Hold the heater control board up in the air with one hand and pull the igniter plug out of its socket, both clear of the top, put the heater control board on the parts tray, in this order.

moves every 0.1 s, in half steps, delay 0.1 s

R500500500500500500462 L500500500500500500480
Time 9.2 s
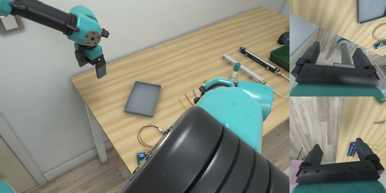C546 R561646336500600500426500567094 L452641421501600500575500434094

R498502502498502504500 L505502492500502500500
R494504504497506510500 L513506481500508500500
R489506509495512518500 L527512460500514498500
R483508513494518526500 L542518439502518498500
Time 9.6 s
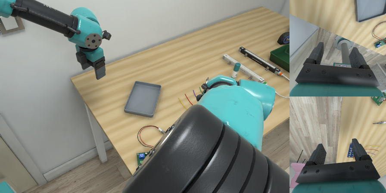C546 R560647337492600498429496571065 L455643416501600500571499430074

R479510517492520531500 L551524424502520498500
R477512520490520531500 L555526416502522498500
R479512519490520531500 L555526416500520498500
R479512521492520531500 L557526416500520498500
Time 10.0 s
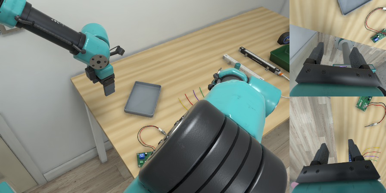C546 R555649341469595494443486581056 L467648398502600501559500420074

R477512522492518531500 L557526416500522498500
R477512520492520531500 L557526416500522498500
R479510519492520531500 L555526418502520496500
R479510521492520531500 L557528416502520496500
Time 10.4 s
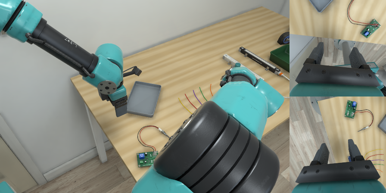C546 R550652346447585495460480590056 L479654380504600502546500411074

R479510521490520533500 L557530416500522498500
R479510521490520533500 L555534418500522498500
R479510521492520531500 L551540422500520496500
R479510521492520531500 L549550425500520498500
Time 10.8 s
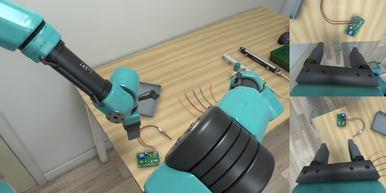C546 R545654351428569500480479596056 L491662362506600502530500405074

R481508521492520531500 L540560439500522498500
R483506519492520531500 L527566460500522496500
R487504515494516526500 L513556481500518498500
R493502511495512520500 L504540494500514498500
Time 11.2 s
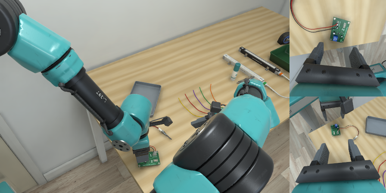C546 R542655354416553506496482598056 L498674352508600501517500401074

R496500504497508512500 L500522500500508498500
R498500502
R500500500
R500500500500500500500 L500500500
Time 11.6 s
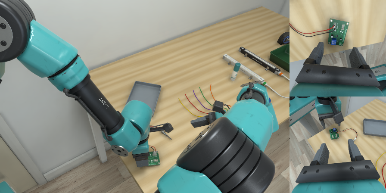C546 R541656355412547510502484599056 L498678352509600501512500401074

hold
L498512502
L498532506
L499546508
L500554506
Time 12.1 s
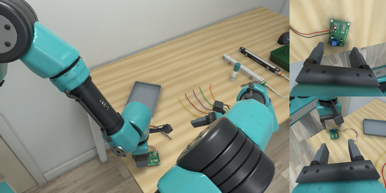C546 R541655355412547510502484599056 L498681353508600501512500401074

L500546502
L500530500
L498516500
hold
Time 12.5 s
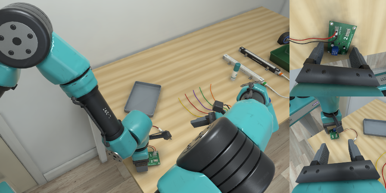C546 R541655355412547510502484599056 L498691353508600501512500401074

hold
L500500500500498500460
L500500500500498500460
L500500500500500500460
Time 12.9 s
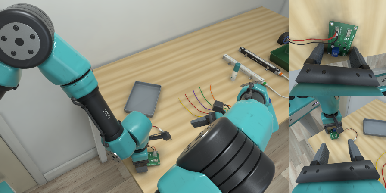C546 R541655355412547510502484599056 L498691353508600501512500401064

L500500500500500500460
L500500500500500500490
L502500500500500500490
L502500500500500500490
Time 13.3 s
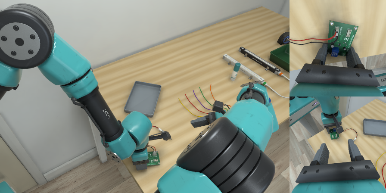C546 R541655355412547510502484599056 L498691353508600501512500401054

L500500500
hold
hold
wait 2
L500486502
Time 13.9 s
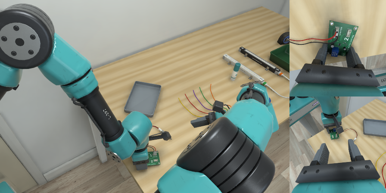C546 R541655355412547510502484599056 L498691353508600501512500401054

L500468502500502500500
L499454508500508498500
R498500500500500502500 L495446518500514496500
R492502505498504506500 L494450526500516496500
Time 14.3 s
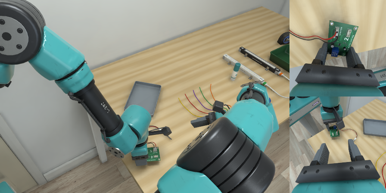C546 R541655355412547510503484599056 L497682356510599500506499400054

R482506507497508510500 L492462533500518498500
R465512514495510516500 L492472535500520496500
R449516519493514520500 L490478535500520496500
R437516524493516522500 L492484531500520496500
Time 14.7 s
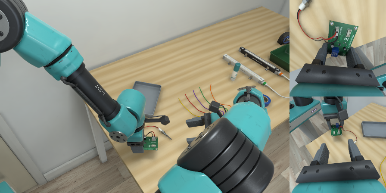C546 R534658358408537515512489599056 L495675363513599498492499400054

R433516524494516524500 L494486524500520496500
R439512522494514524500 L495490520502520496500
R453506517493514522500 L497494516502518496500
R469502510495512518500 L497496510500514496500
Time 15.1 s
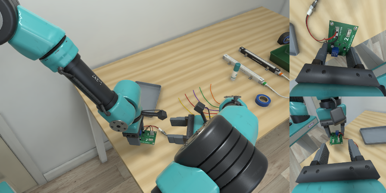C546 R522660363405523523523496597056 L494673367515599497478500402054

R480502507497510512500 L498496506498510498500
R492500503498506506500 L500498502500506500500
R498500500
hold
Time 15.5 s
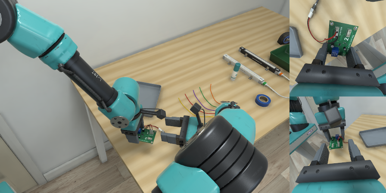C546 R518660364406516529529500596056 L494672368516599496472500404054

hold
R490504503500498500464
R478508503
R464510506500500500500
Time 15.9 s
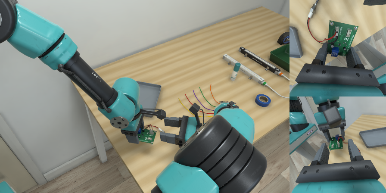C546 R516661365405516528528500596045 L494673368516599496472500404054

R458510509
R460510509
R470508508
R480504505
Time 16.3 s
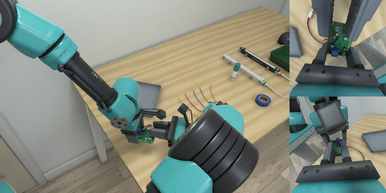C546 R508663366405516528529500596020 L494672368516599496472500404054

R488502503
hold
R498500502
R500500500500500500480
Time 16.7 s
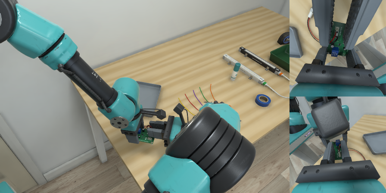C546 R506664367405516528529500596020 L494673368516599496472500404054

hold
R500500500
hold
L500500502
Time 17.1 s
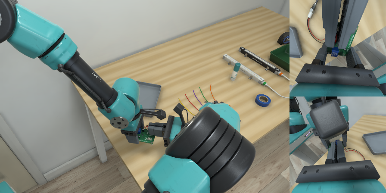C546 R506664367405516528529500596004 L494672368516599496472500404054

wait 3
R500498498
R500494498
R498490500
R498486500
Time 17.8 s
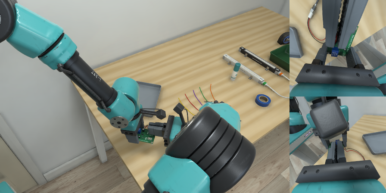C546 R506663367406516529529500596004 L494672368517598495471501404054

R498484498
R498484498
R498484500
R500488500
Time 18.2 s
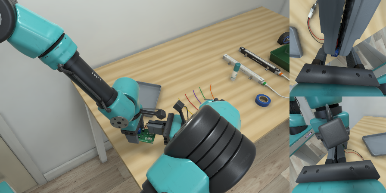C546 R505660367405516528529500596004 L494673368516599496472500404054

R500494500
hold
hold
R502502498498500496500 L486498505
R502504494497500492500 L473496516
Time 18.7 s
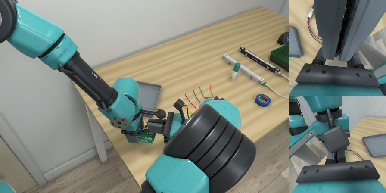C546 R505659367405516528529500596004 L494673369516599496472500404054

R503508490497500488500 L469496544
R505514486495500484500 L473498572500500502500
R507520482495500482500 L486500589500500504500
R507524480495500482500 L502502598500498504500
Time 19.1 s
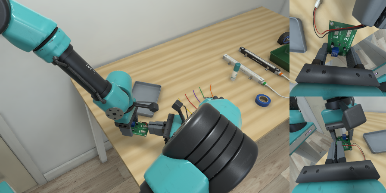C546 R506661365407525528529500596004 L488672378516599496472500404054

R507532480495500482500 L515504603502498504500
R505540482495500480500 L519506601502500504500
R503546486495500480500 L521506601502500504500
R501546490495500482500 L521506601502498504500
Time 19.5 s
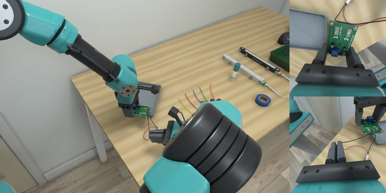C546 R507668361411538527529500596004 L490673400513599496472500404054

R500548496495500482500 L521508601502498504500
R500548500495500482500 L520514597502500504500
R500544500495500484500 L518524583502500504500
R500540500495500488500 L512534565
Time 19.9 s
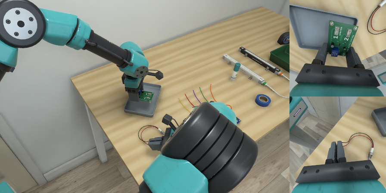C546 R508680359418552525529500596004 L495675424509600497473500404054

R498532500497500492500 L506532536502498502500
R498524500 L503526512
R498516500 L502514502
R500510500
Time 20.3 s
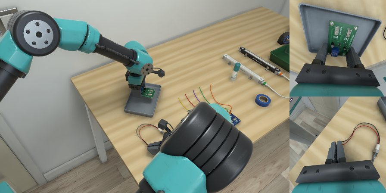C546 R507686359421556524529500596004 L496681431508600498474500404054

hold
hold
hold
R500500500500500500536 L500516500
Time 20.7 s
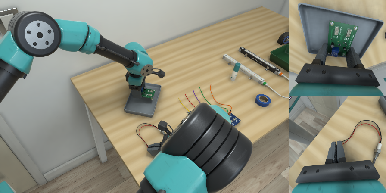C546 R507687359421556524529500596004 L496682431508600498474500404054

L500532500
L500536498
L500532498
L500524500
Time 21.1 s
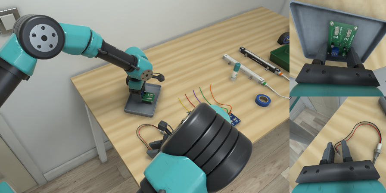C546 R507687359421556524529500596032 L496689431508600498474500404054

L500516500
hold
hold
hold
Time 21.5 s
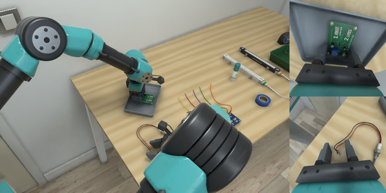C546 R507687359421556524529500596040 L496690431508600498474500404054

hold
hold
hold
hold
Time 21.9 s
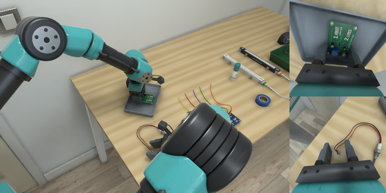C546 R507687359421556524529500596040 L496690431508600498474500404054

R506496500 L500502500500500500518
R512490497 L500500500
R522482493 L500498500
R529474488500500500540 L500496500
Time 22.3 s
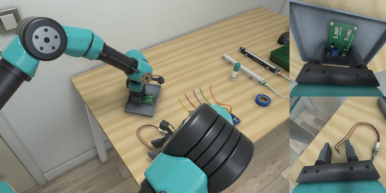C546 R509686359421556524529500596040 L496690431508600498474500404070

R529466484500500500540 L500492500
R525458484500500500540 L500484500
R517456483500500500540 L500468500
R511454483500500500537 L498454498500500500522
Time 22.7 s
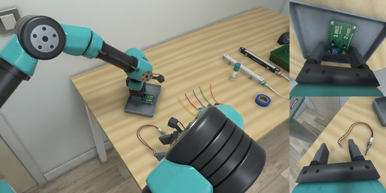C546 R516676355421556524529500596066 L496686431508600498474500404072

R507454482 L496438496
R503454482 L493428492
R501458484 L491424489
R499464488 L487432487
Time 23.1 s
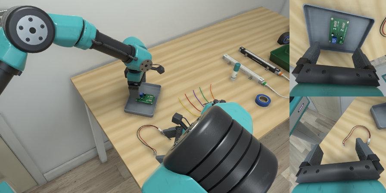C546 R516667351421556524529500596094 L495673430508600498474501404094

R499474490 L489448489
R498486494 L493470490
L496486494
R500498500
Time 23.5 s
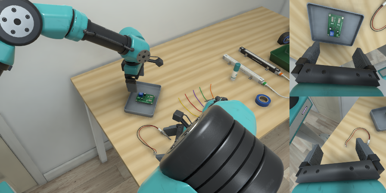C546 R516663350421556524529500596094 L493663427508600498474501404094

hold
hold
hold
hold
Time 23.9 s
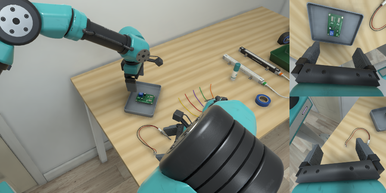C546 R516663350421556524529500596094 L493663427508600498474500404094

hold
hold
hold
hold
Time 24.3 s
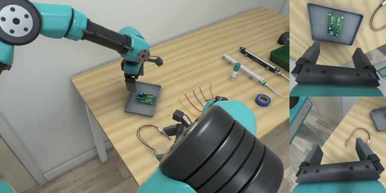C546 R516663350421556524529500596094 L493663427508600498474500404094

done
